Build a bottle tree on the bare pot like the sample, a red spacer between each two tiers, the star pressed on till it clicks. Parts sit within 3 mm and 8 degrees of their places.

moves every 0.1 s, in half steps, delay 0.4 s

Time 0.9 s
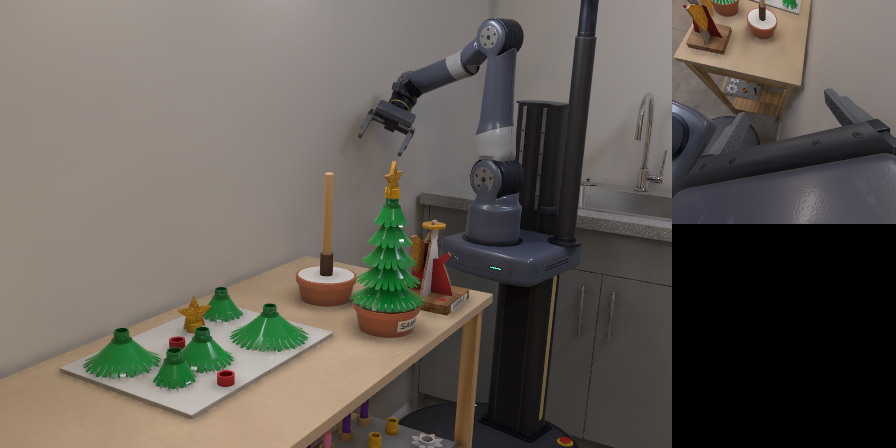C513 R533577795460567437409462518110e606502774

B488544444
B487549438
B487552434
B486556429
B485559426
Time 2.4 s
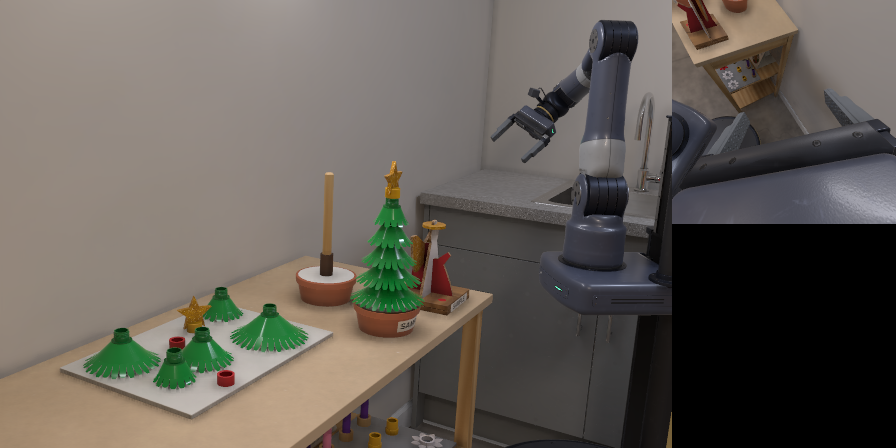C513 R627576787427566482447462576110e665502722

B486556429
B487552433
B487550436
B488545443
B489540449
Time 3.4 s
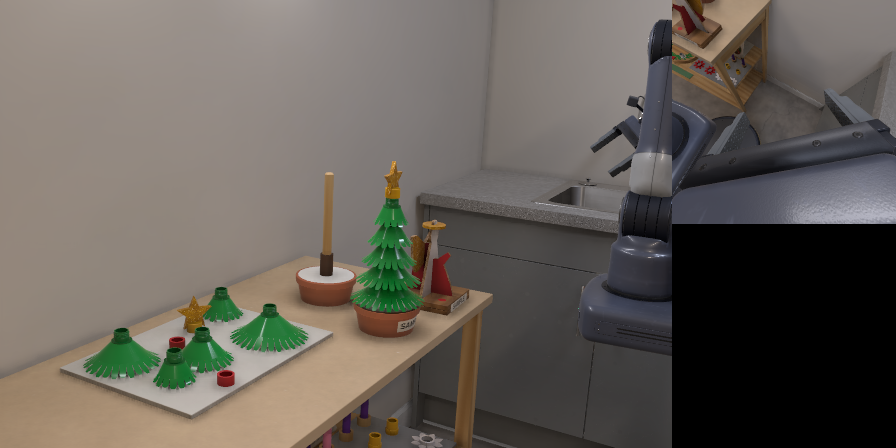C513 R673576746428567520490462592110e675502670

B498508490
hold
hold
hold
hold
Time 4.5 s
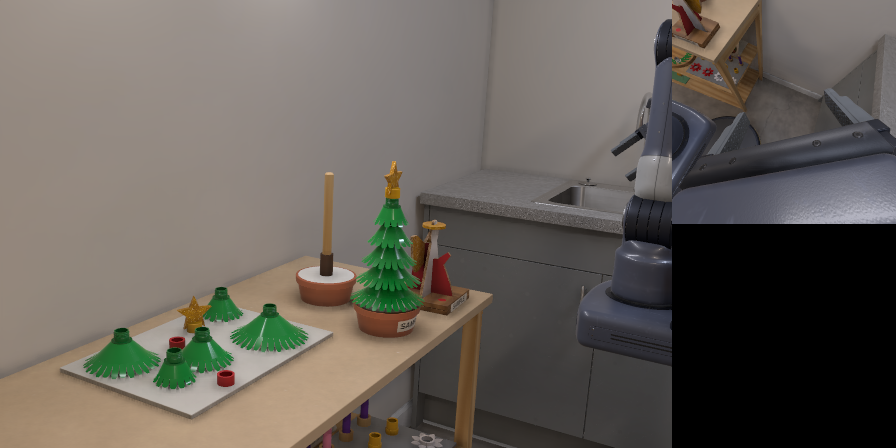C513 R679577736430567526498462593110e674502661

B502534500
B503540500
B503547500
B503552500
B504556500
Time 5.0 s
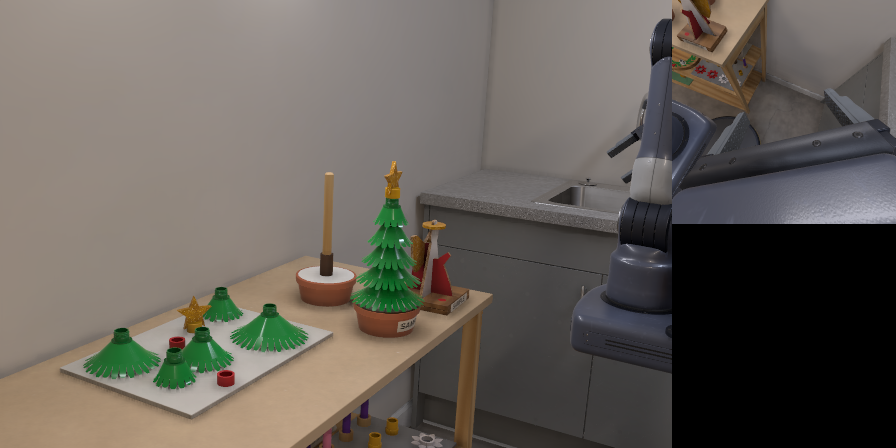C513 R672576726430567526498462593110e667502650

B504559501
B504563501
B504566500
B505570500
B505571500
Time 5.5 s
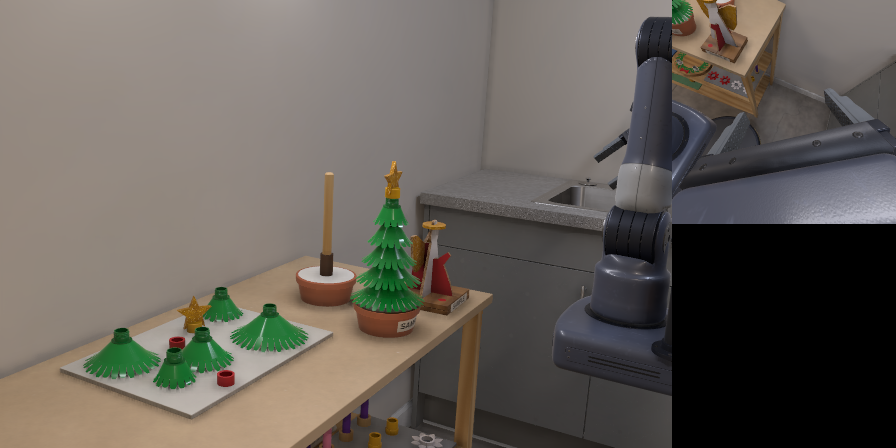C513 R655577702430567526498462593110e650502627

B505571500
B505572500
B505573500
B504571500
B504570501
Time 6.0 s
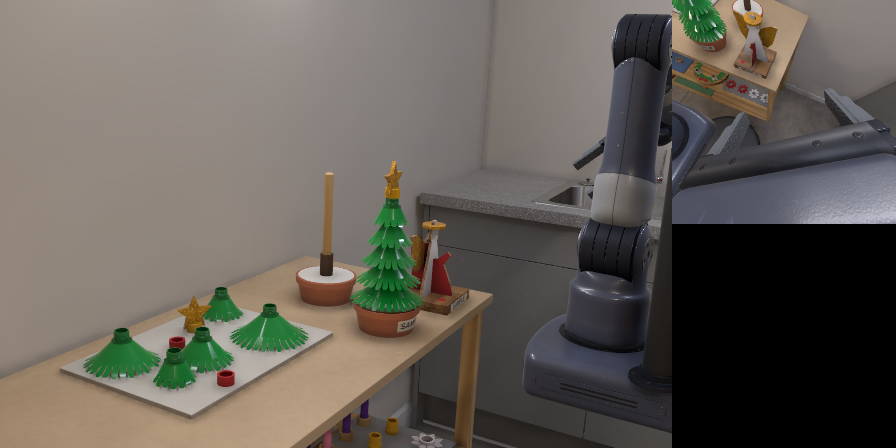C513 R633576672430567526498462593110e628502596

B504567501
B505565500
B505562500
B504556500
B503553500
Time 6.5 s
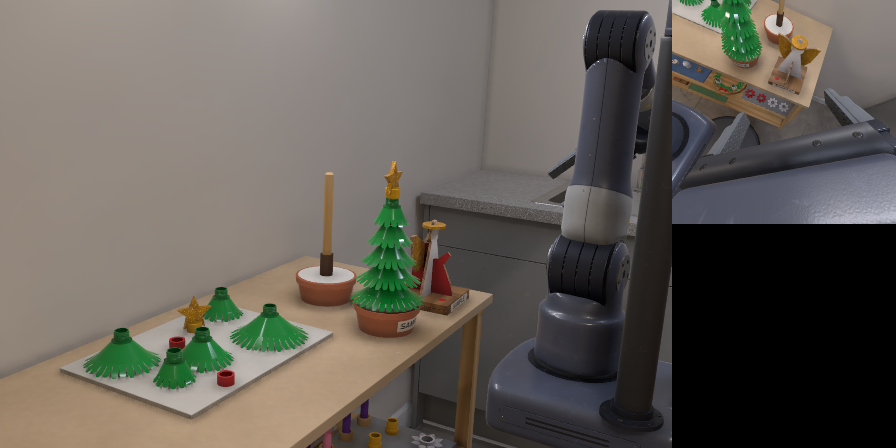C513 R610576640430567526498462593110e606502564

B503548500
B503543500
B502537500
B502531500
B502525500
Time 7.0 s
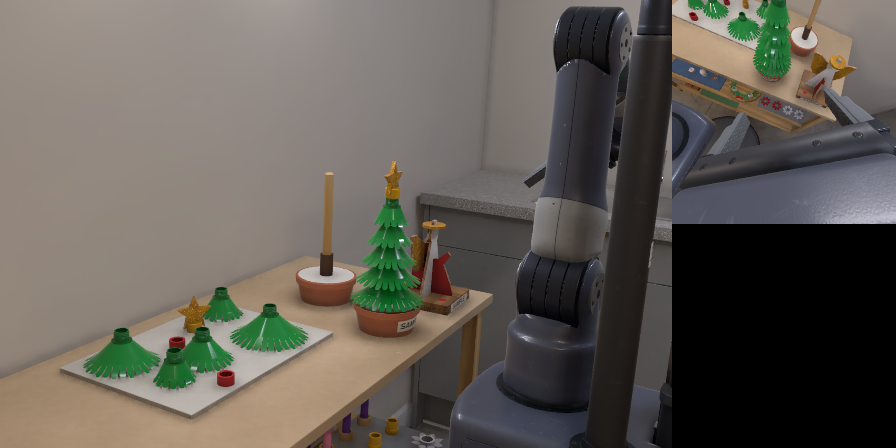C513 R593576615430567526498462593110e588502539

B501518500
B501511500
hold
hold
hold
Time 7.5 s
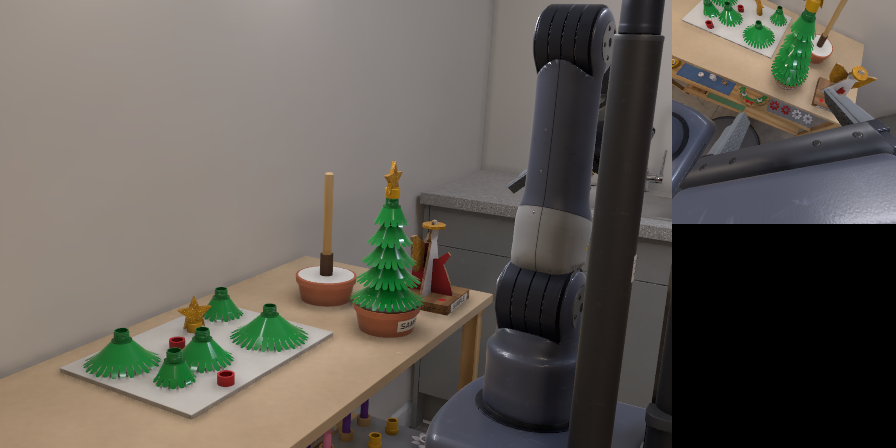C513 R584576602430567526498462593110e579502526

hold
hold
R500496500
R500482500e500482500
R500464500e500464500
R498456500e500456500
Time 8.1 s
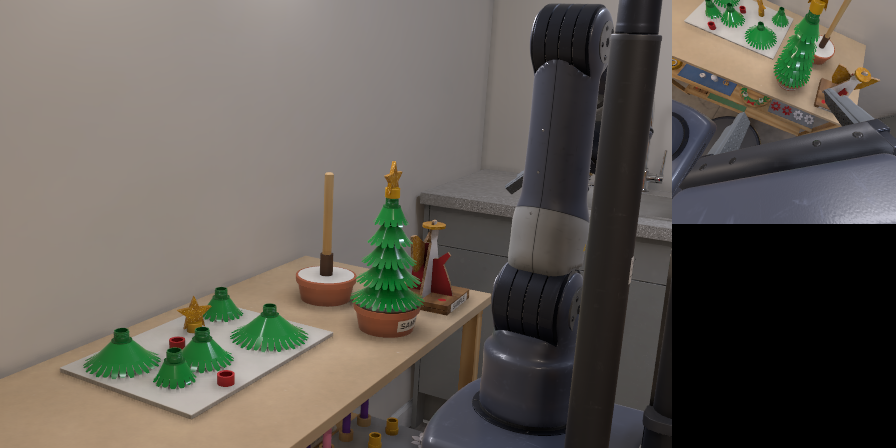C513 R583576601430567526498462593110e579502526

R498456500e500458498
R500460500e500460500
R500474500e503468503
hold
hold
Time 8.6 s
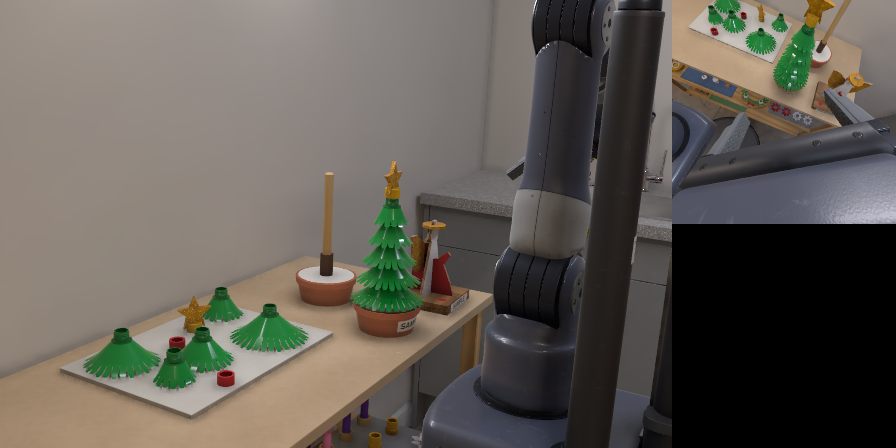C513 R583567601430567526498462593110e578493525

hold
hold
hold
R491500498505494493460
R480500494511486483460
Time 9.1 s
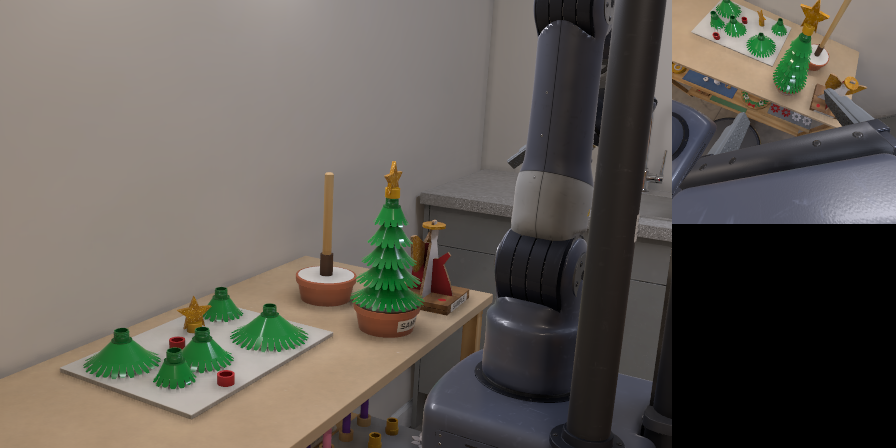C513 R583564601430567526498462593110e579489526

R467500489518478478460
R458500487523470474460
R449500485528462471460
R445502484530456469467
R441502483532452470500
R441502483531450473500
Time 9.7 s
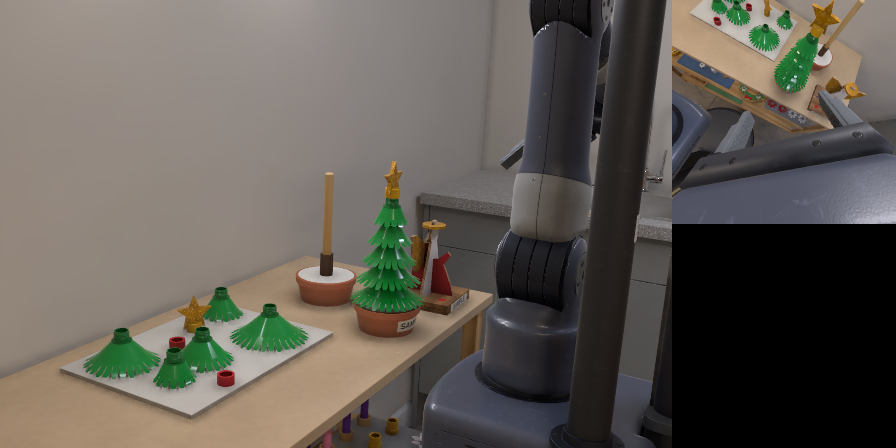C513 R578564600436573524481455587086e574489519

R441502484529448473500
R440504487531446475500
R440504487530444477500
R442504486528444479500
R442506488528444479500
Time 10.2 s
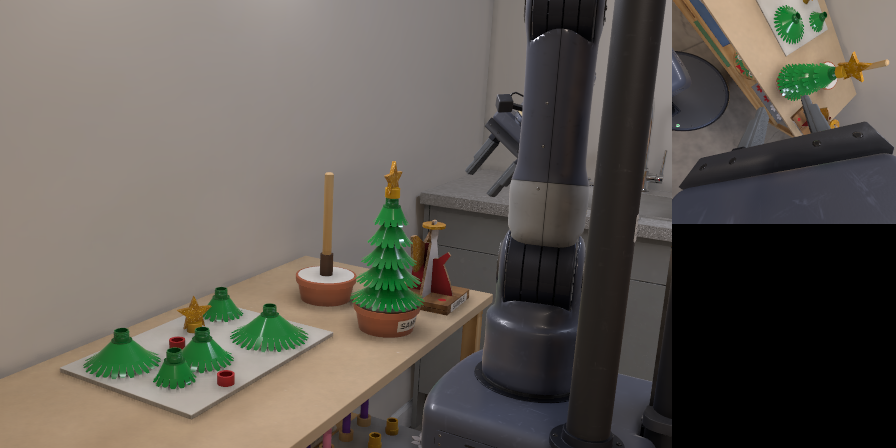C513 R562565595449583521435447554048e571490506

R442506490528444479500
R442506490527442482500
R443508492525442484500
R443510492527442484500
R445510494527442484500
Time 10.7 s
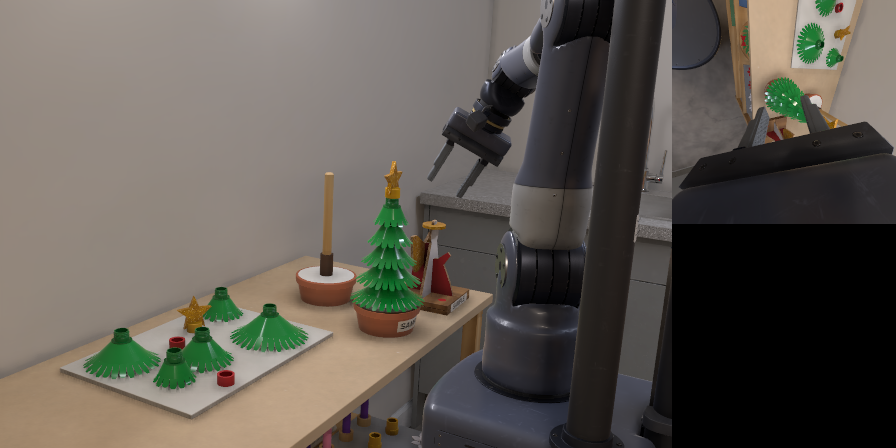C513 R546567592458589520409458497048e577491501

R445510494528440486500
R446510496526440486500
R448512495528442486500
R448514497528442486500
R448514497528442486500
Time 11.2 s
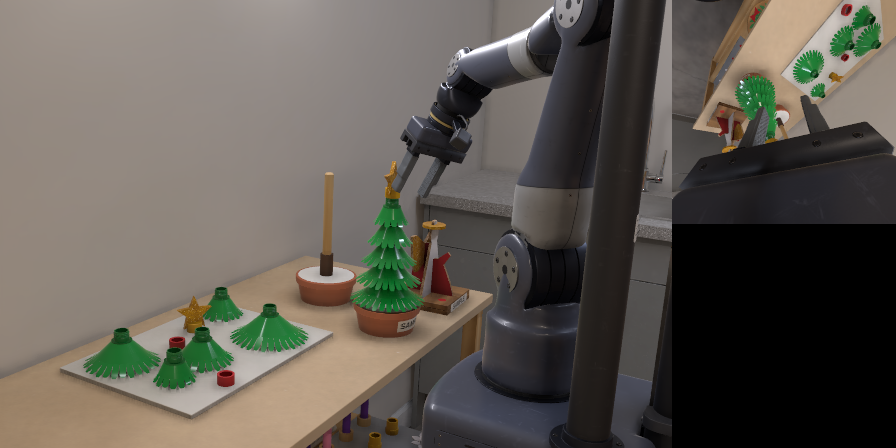C513 R531569591463591520422481441048e581490505

R451514499528442488500
R453516500530444487500
R453516500532444487500
R453518500531444485500
R453520502531444485500
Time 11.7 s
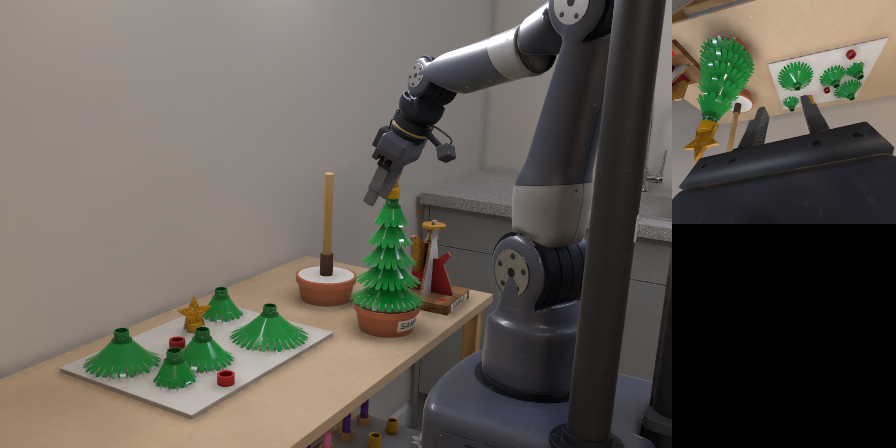C513 R516573590464590523466511407048e580489512

R454520504533444482500
R456520504535446482500
R458522505535448482500
R462524504534448480500
R462524506536448478500
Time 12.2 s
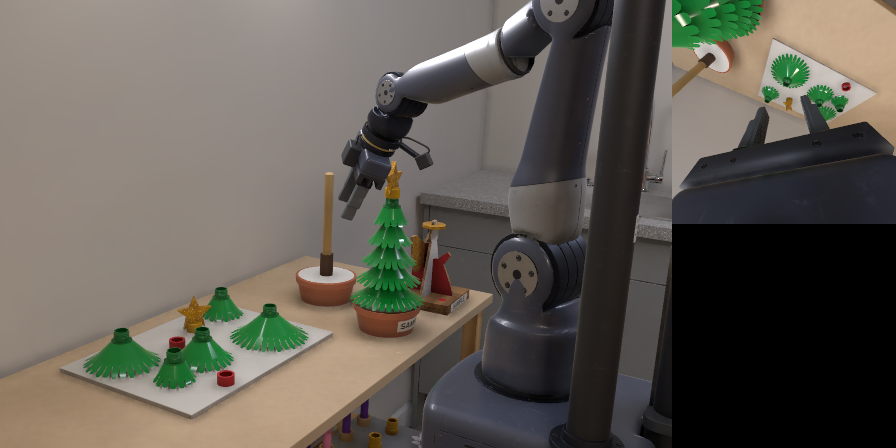C513 R503578591463588530520539410048e575489519

R462524506536450478500
R465526508537452475500
R467528509537454473500
R469530509537454471500
R471530509536456469500
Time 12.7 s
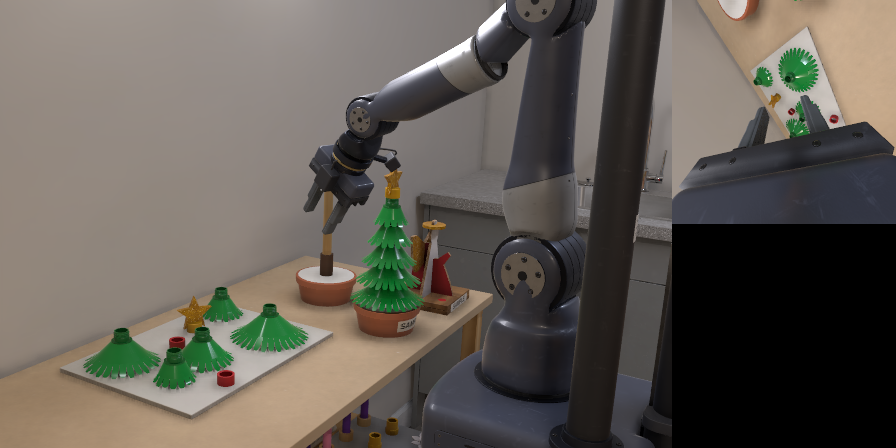C513 R492584593464584541568554450048e567489526

R472534510538456467500
R470538513537458465500
R467550516534460462500
R464562520532462462500
R467574526524474472500
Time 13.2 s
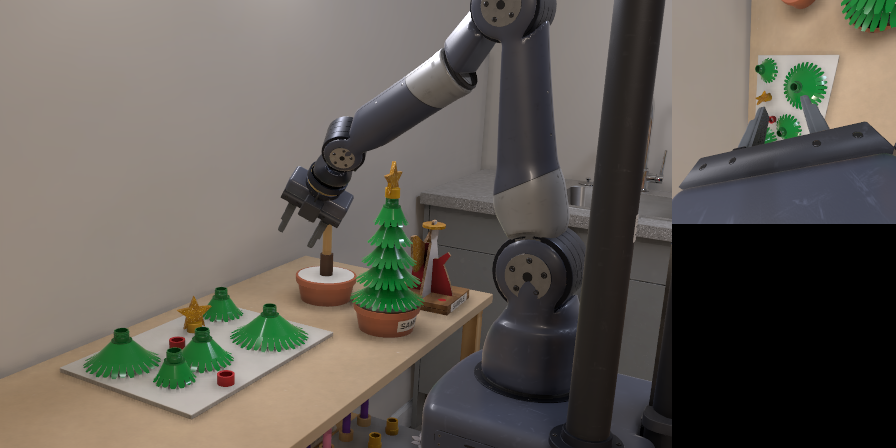C513 R483593595467578553592538502048e555492532

R473578527515486484500
R480568521506492492500
R489548515
R498526509
R501516504
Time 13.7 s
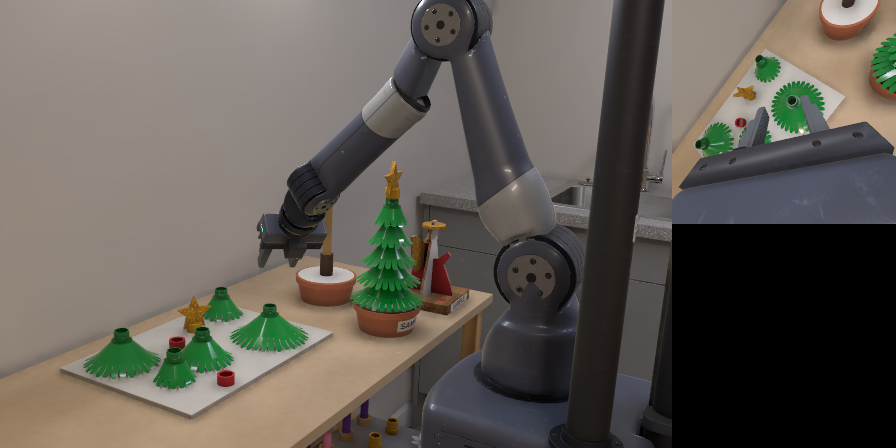C513 R474609601472572564593502537048e533502541

hold
R502500502
hold
hold
hold
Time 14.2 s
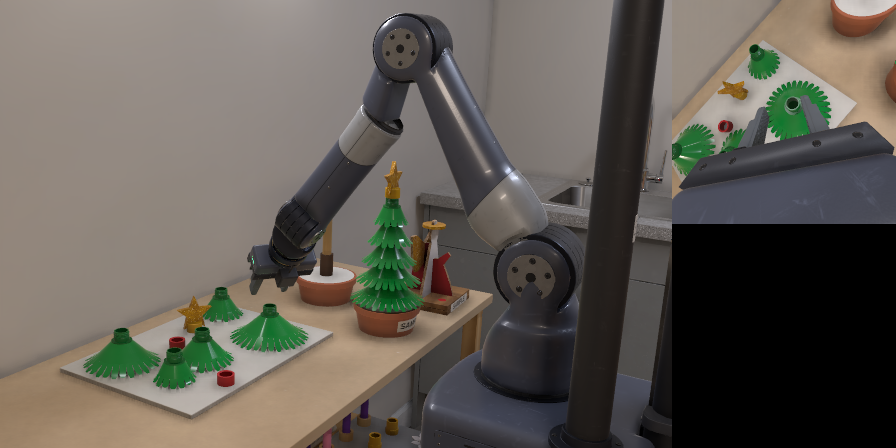C513 R471619604472571565592500540048e527506545

hold
R502498500
hold
R504498499
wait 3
R503514514
R504530526
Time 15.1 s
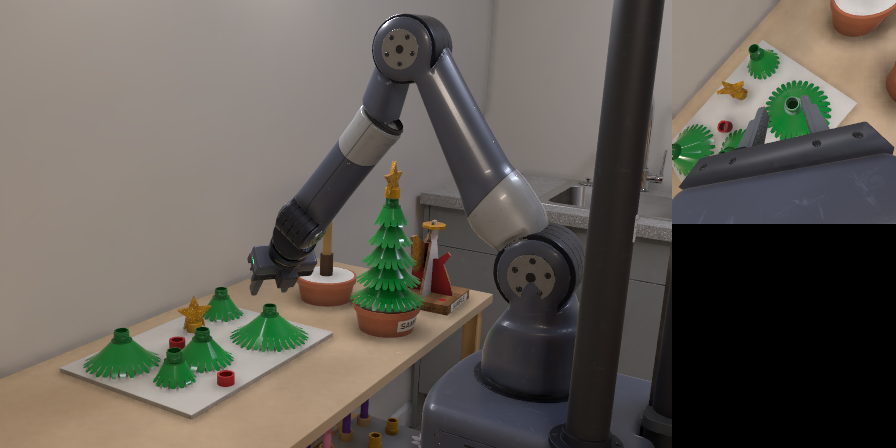C513 R471619604472571565592500540048e527506545

R502540526
R500544520
R499536513
R499522506
R500510502
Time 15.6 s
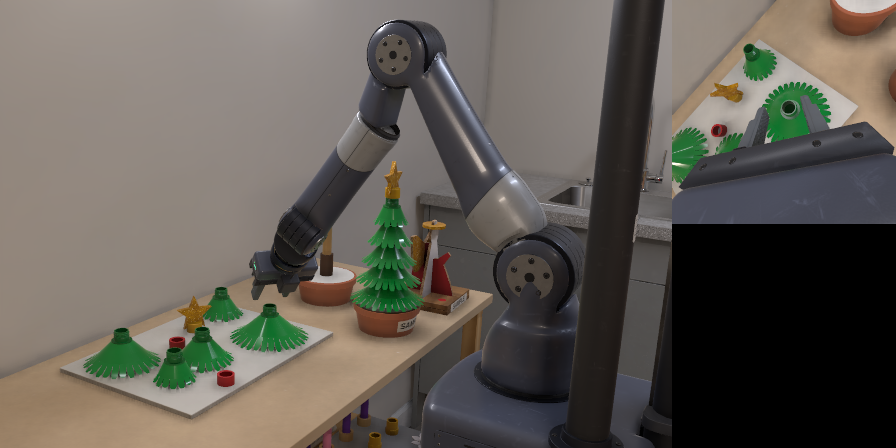C513 R472625609472571565592500540048e524510549

hold
hold
R502498500500500500460
R502498500500500500460
R502498500500500500460
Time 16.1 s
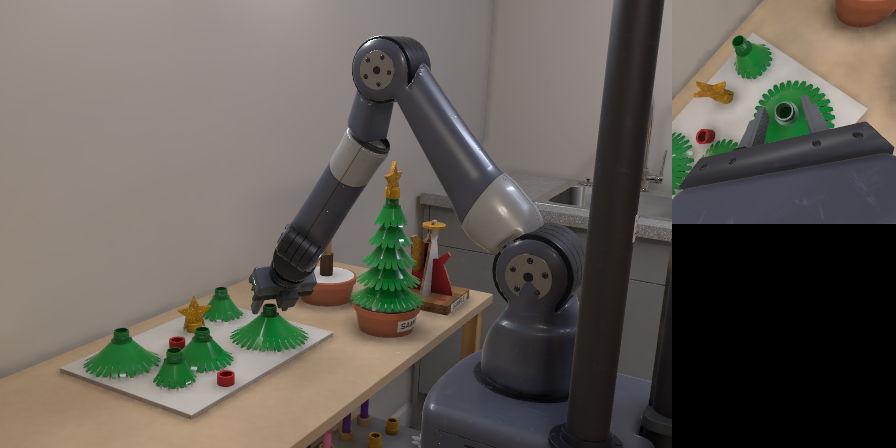C513 R471631610472571565592500540048e520514552

R502498500500500500461
hold
hold
hold
hold
R502476502
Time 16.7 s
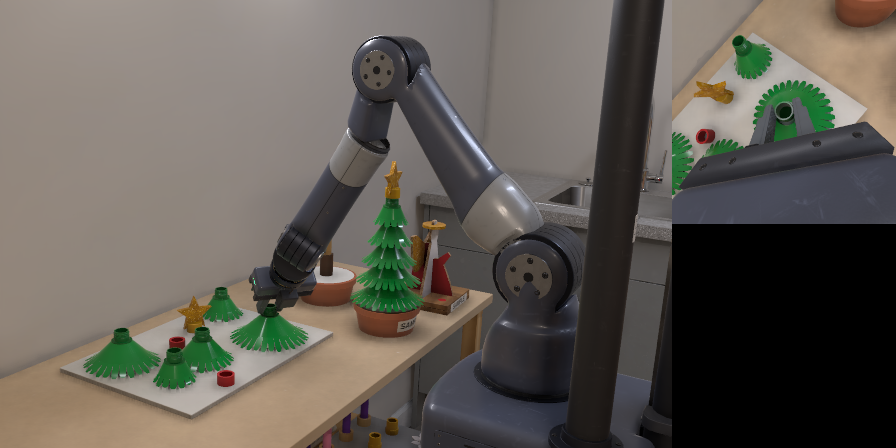C513 R471631610472571565592500540026e520514552

R500452502
R502428502
R503412505
R507400515
R510398524502502502500
R513408532502514502500
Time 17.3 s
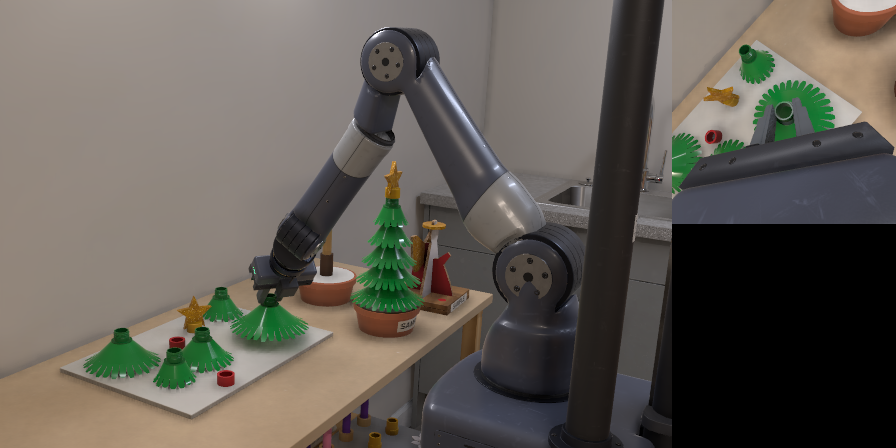C513 R471621611472571565592500540025e526509549

R517418537500528500500
R521426547500534498500
R525422556500536500500
R530418561500536500500
R531416565502536500500
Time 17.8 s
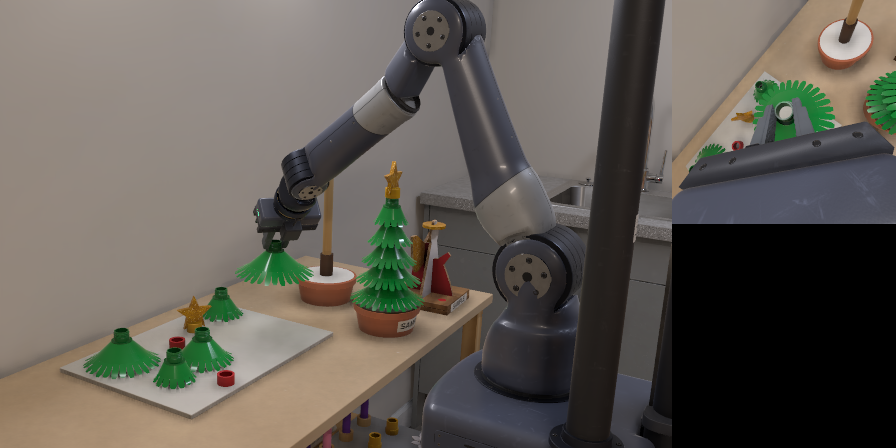C513 R474596617479571567596500530025e539499543

R529416565502536500500
R529416563502536500500
R528422559500532500500
R527430555500530500500
R522442544502524500500
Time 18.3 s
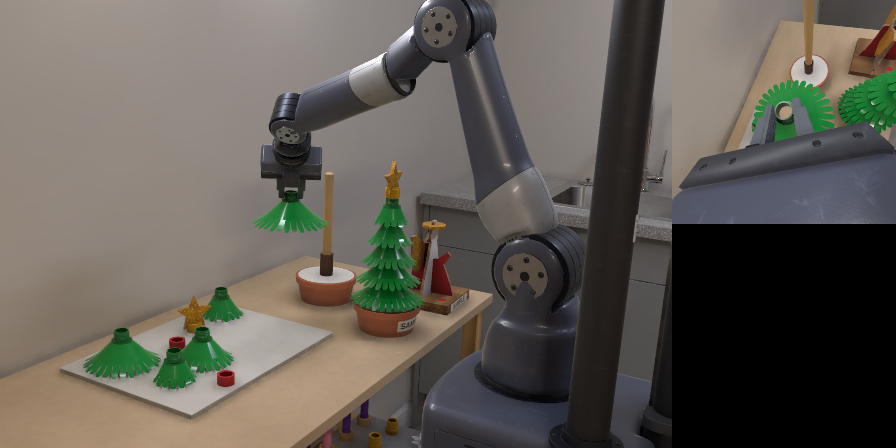C513 R482574633503571570600500496025e541499545

R515458531502516500500
R510474518502512500500
R507484511
R505492505500502500500
hold
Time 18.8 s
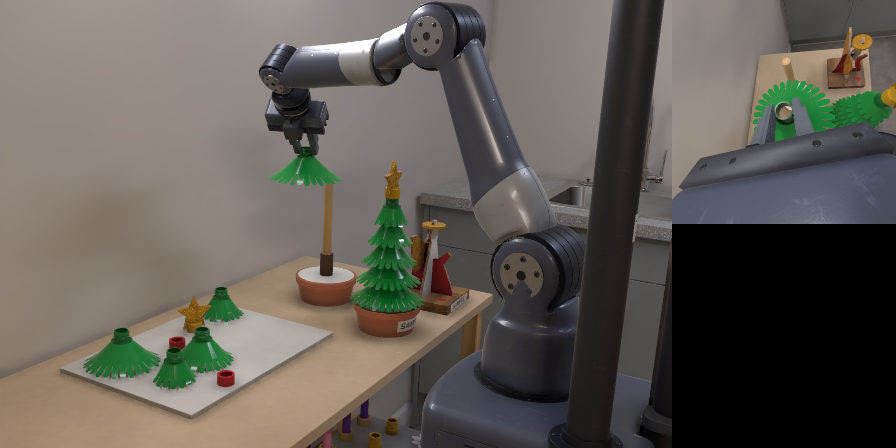C513 R488557646520571567596500472025e539502551

hold
hold
R509498521
R518498545
R528500570
R533500585
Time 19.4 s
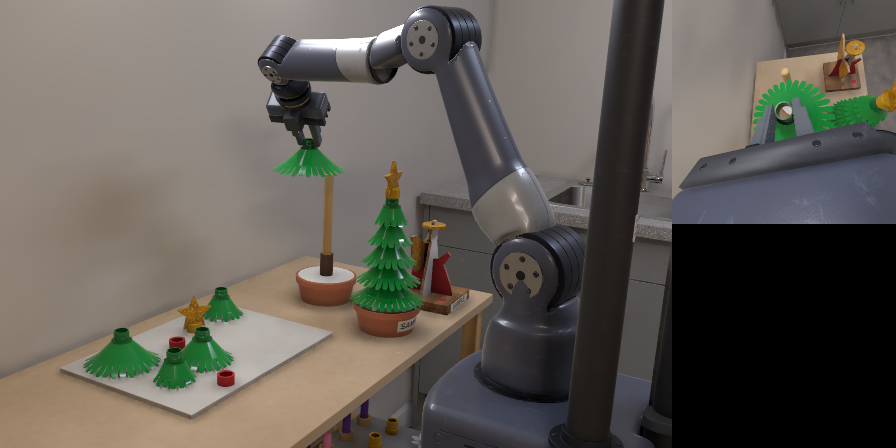C513 R489555648522571567595500469025e538503552

R534506589
R533514583502500500500
R523534558
R513552532
R507554511
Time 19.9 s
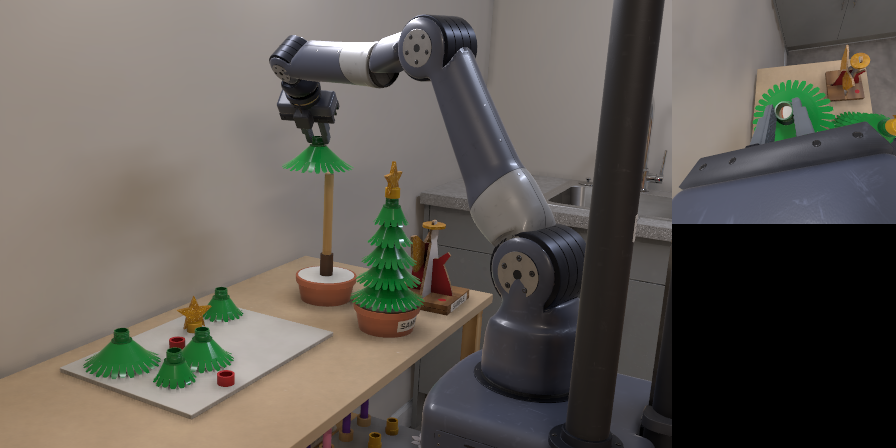C513 R495556664522571567595500469025e537509563

R502544502
R502526498
R502516498
hold
hold
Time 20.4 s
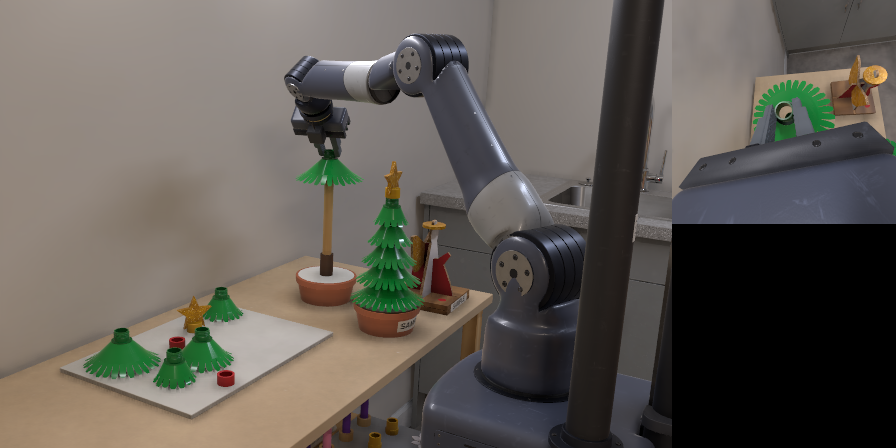C513 R500567675522571567595500469025e536513569

hold
hold
hold
R503498497
hold
hold
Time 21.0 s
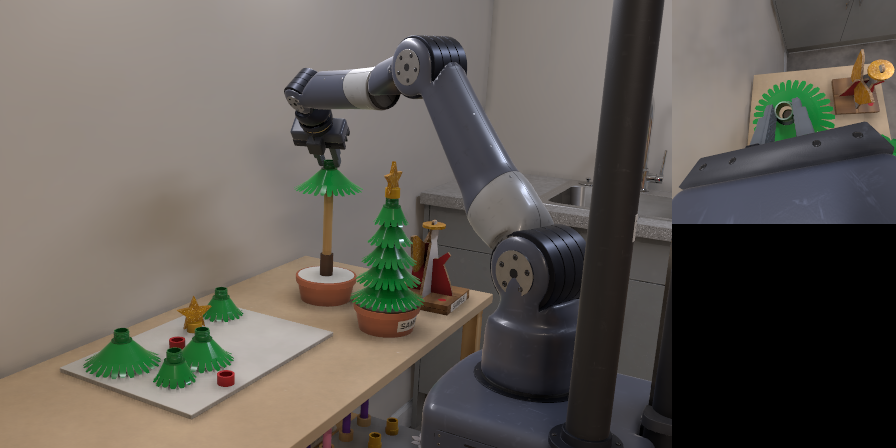C513 R500570675522571567595500469025e536514569

hold
R502502498
R501506496
R501514496
R503522497
R503536497
R502546498
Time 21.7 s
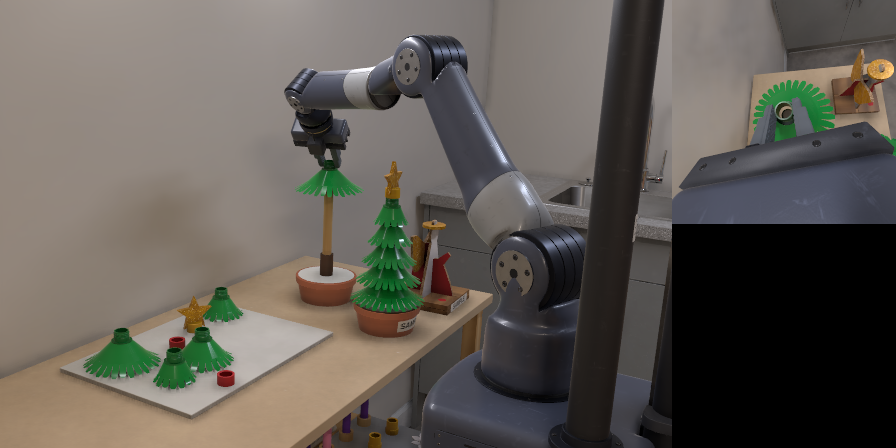C513 R500571675522571567595500469025e536513569

R502560498
R502568498
R503572497
R503574497
R503574497
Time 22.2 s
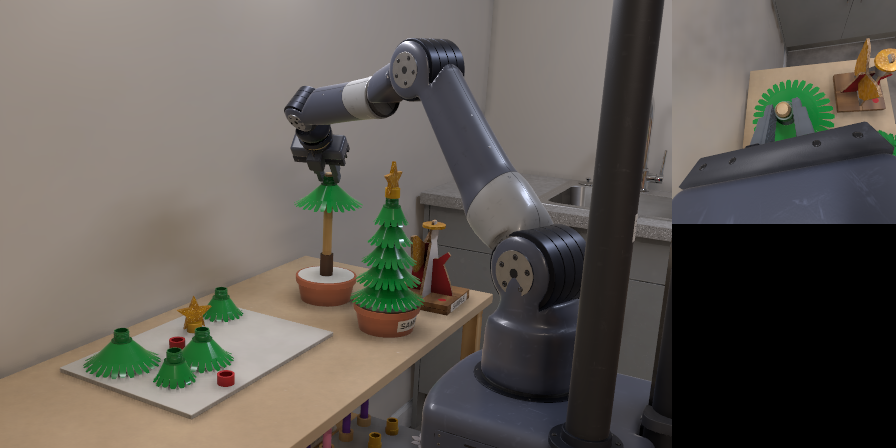C513 R500582675522571567595500469025e535516571

R503574495
R503574495
R503570495
R503558495
R503544495
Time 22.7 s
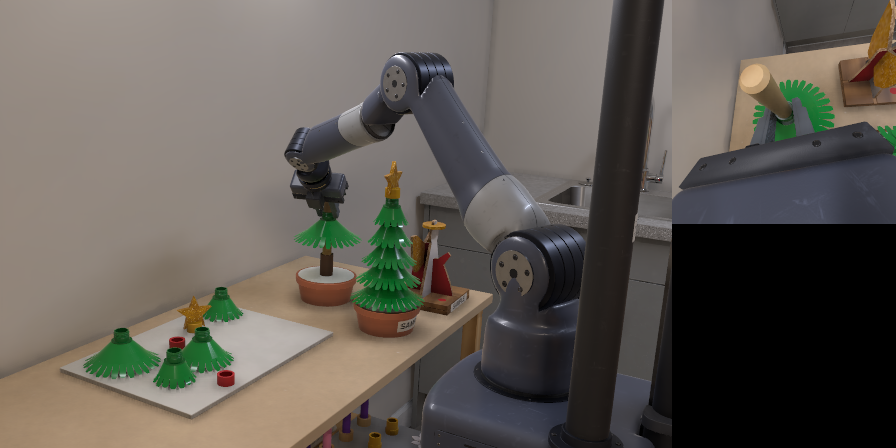C513 R500603675522570568595500469025e531522575

R503530495
R503518495
R503508495
hold
hold
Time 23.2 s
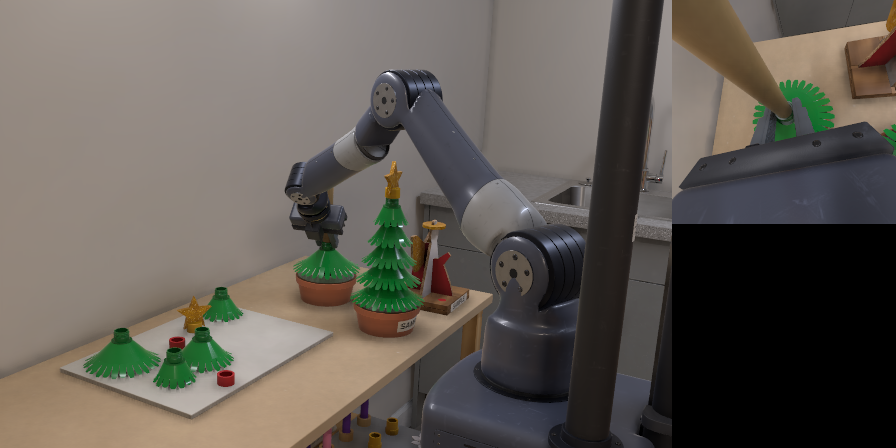C513 R500617675522570568595500469025e528528579

R503502495498500500519
hold
hold
hold
hold
hold
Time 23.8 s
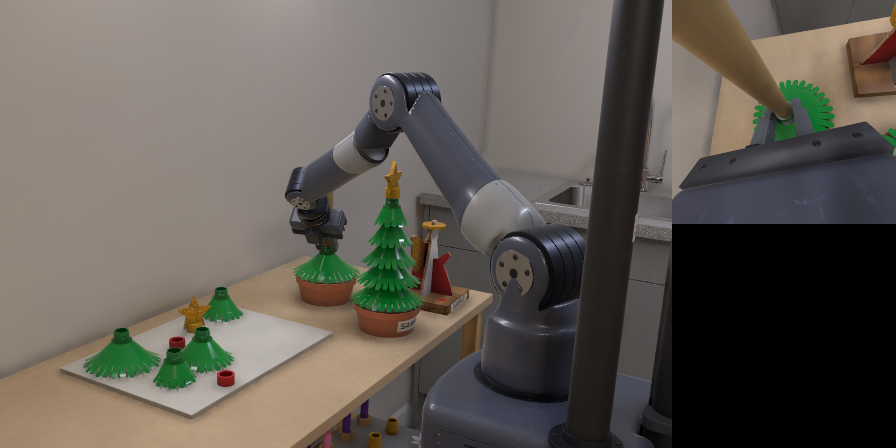C513 R500618675522571567595500469033e528529579

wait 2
R496494480
R488492456
R480488431
R477486417500500500504
R476488409500498500500
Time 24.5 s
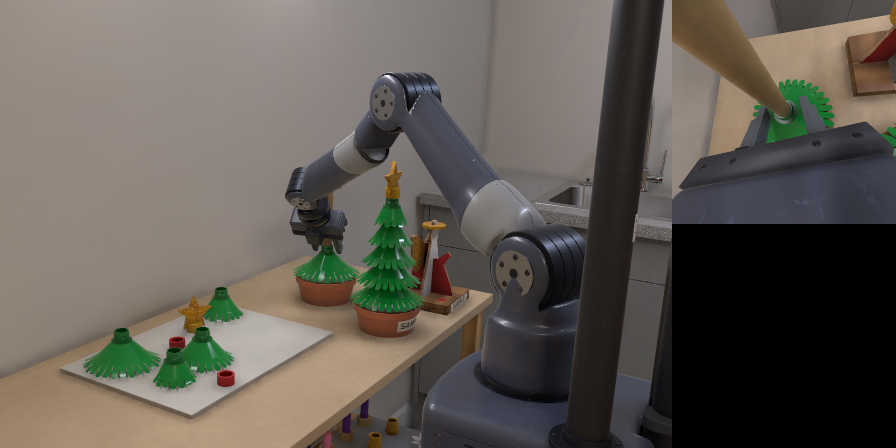C513 R499618673522571567595500469044e528528579

R478492409500492500500
R478494411500482500500
R478496413500472500500
R478500409498468500500
R476500401498468500500
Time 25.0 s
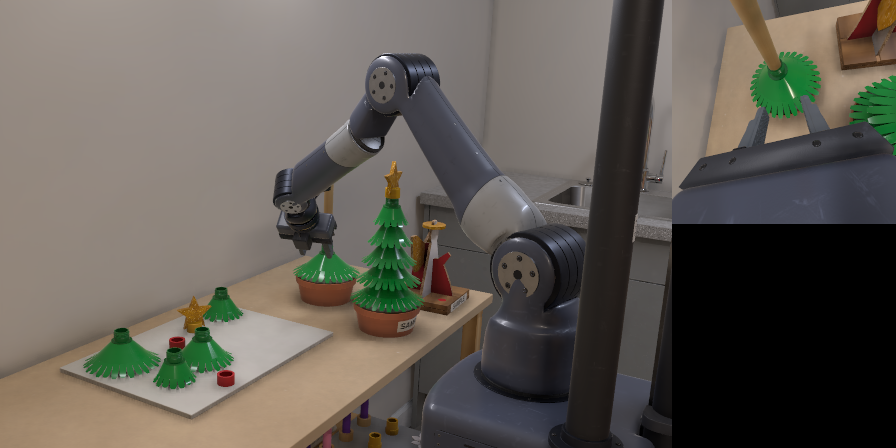C513 R492615651520570568596500472048e526519566

R472500395498468500500
R473500397500468500500
R475502397500468500500
R475502397498470500500
R472500395498468500500
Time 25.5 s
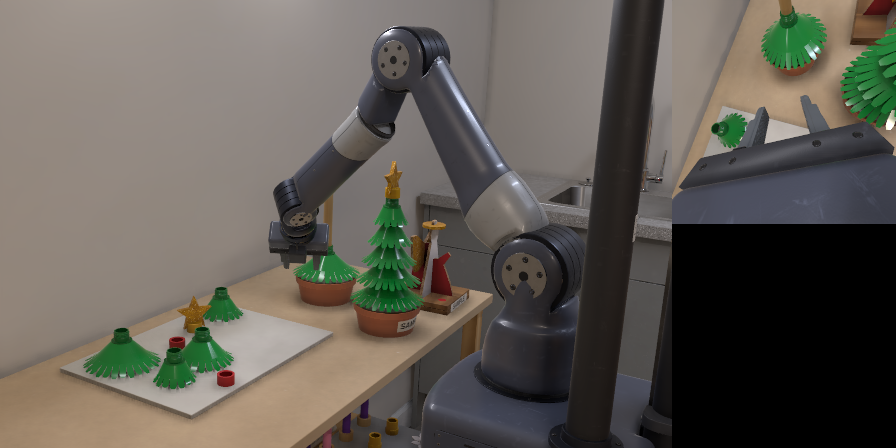C513 R484615626500571571600500501048e528509552

R473500397500468500500
R473502397500468500500
R473500397498468500500
R472500395498468500500
R473500397500468500500
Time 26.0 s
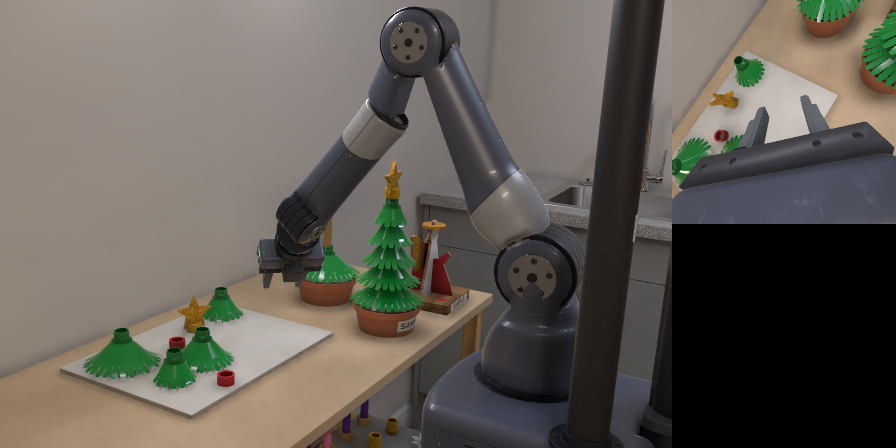C513 R476616597479570568595500530048e529503539

R476502401500468500500
R476504409498468500500
R477514423498470500500
R479526441500474500500
R477548460500484500500
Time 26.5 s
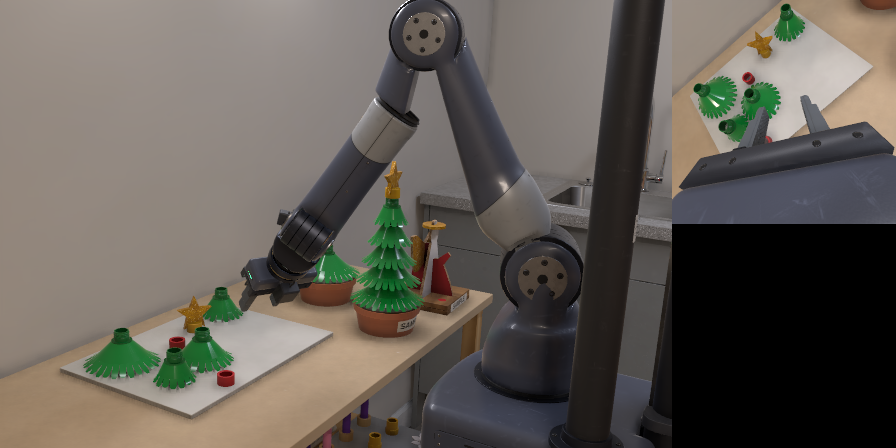C513 R468616569459570558582500557048e530501527

R476564477
R482558494
R488542503
R495524505
R499512504
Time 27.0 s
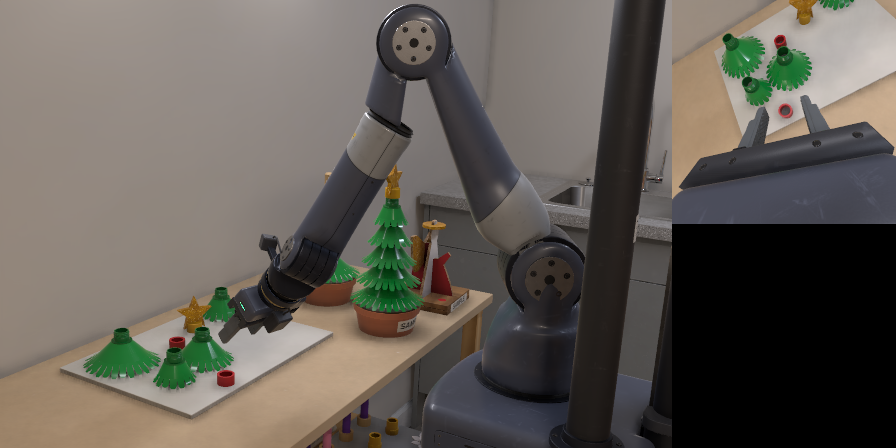C513 R460626555450570550570500571048e521506523

hold
R502500502
hold
hold
hold
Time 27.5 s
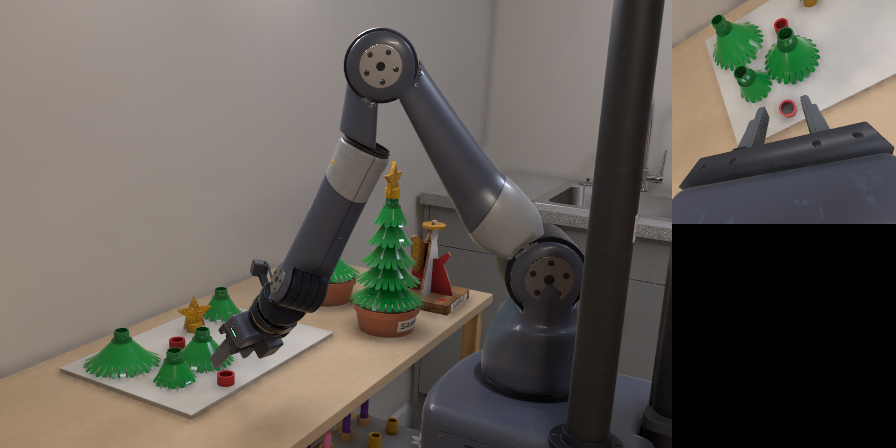C513 R458633555449570550570500572048e514512524

hold
R503500503
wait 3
R495512505
R490528510
R490536512
R494534510
R495526507
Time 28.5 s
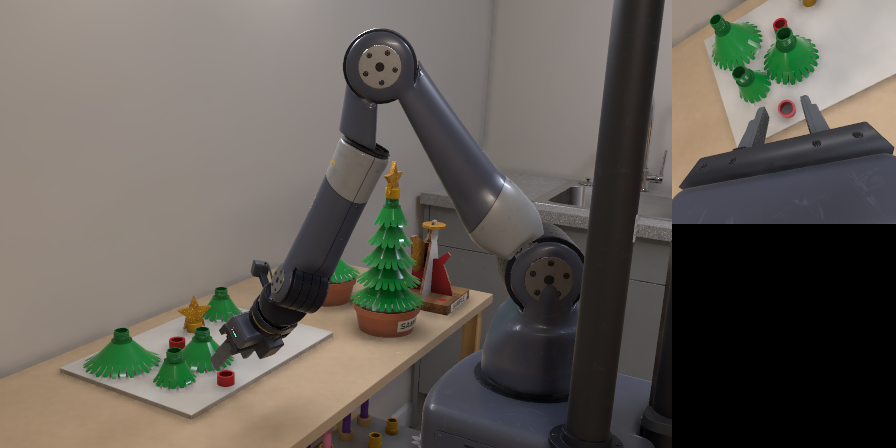C513 R458634556449570550570500572048e513513524

R497518505
R500508502
hold
hold
R502500502500500498460
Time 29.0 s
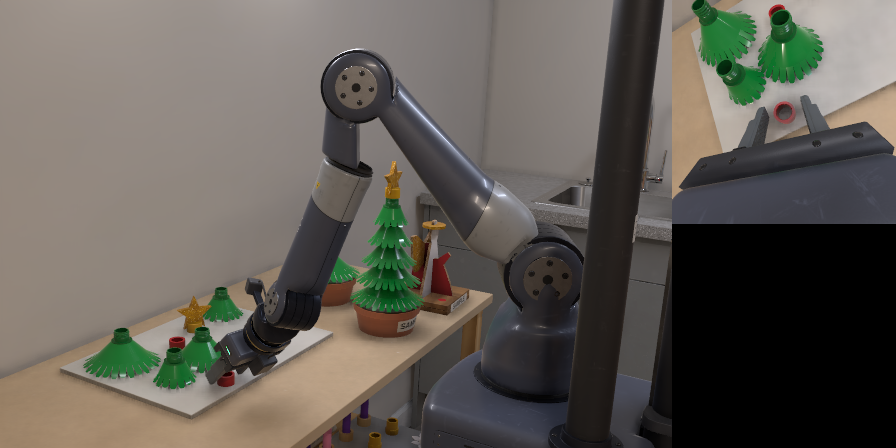C513 R456642558449570550570500572048e507519526

R502500502500500498460
R500498500500500500460
hold
hold
hold
R502498502498500500460
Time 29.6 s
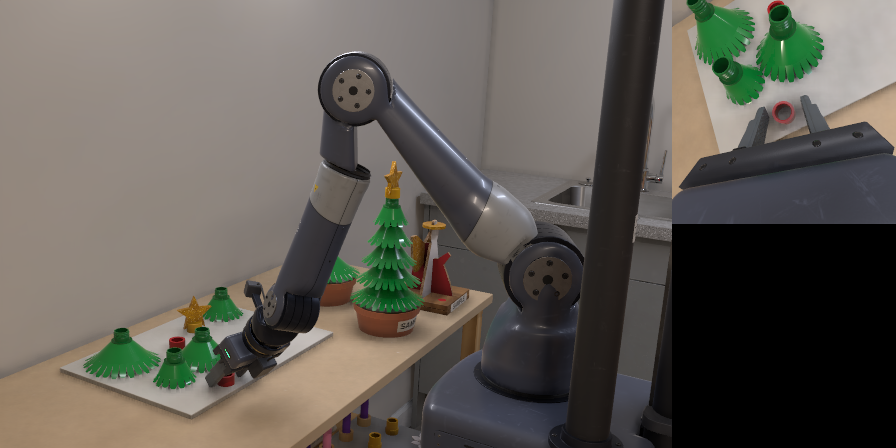C513 R456643559450571550570499572048e506520526

R502498502498500500465
hold
hold
hold
hold
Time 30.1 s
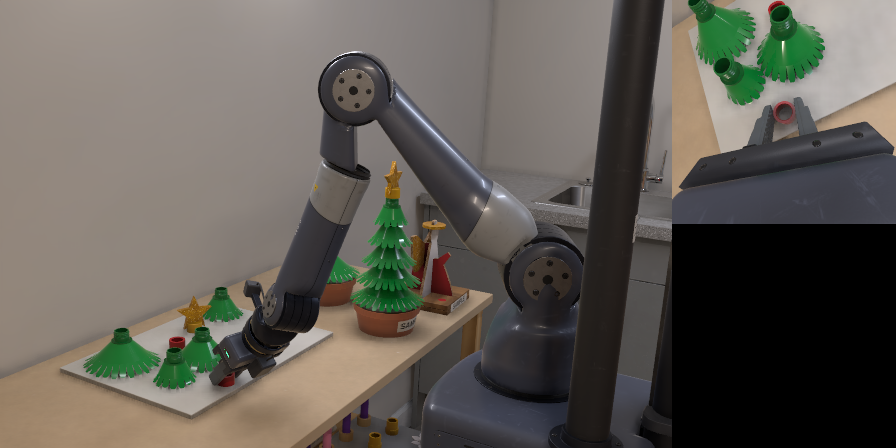C513 R455642558450571549570500572029e507520526

R502478500
R502452502
R503424503
R504408509
R510400526
R514406544500502502500
R518424553500514502500
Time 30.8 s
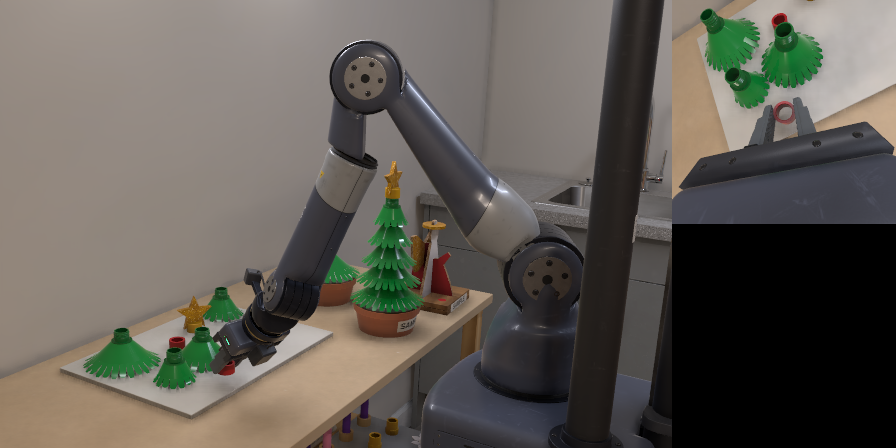C513 R456633559450571549570500572028e514512526

R522444561502528500500
R525452576502532500500
R532454589500532500500
R536452596500532500500
R536452598502532500500
